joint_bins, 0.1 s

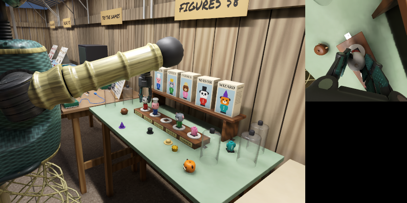R joints 106 16 72 94 105 76 27, 722 113 106, 0 0 -100, 74 -67 0, 41. Torso joints 540. Base. Camera 94 -955 505, 51 80 -32, 85 -53 2

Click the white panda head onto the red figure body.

127 128 128 128 127 127 128 72 128 128 128 128
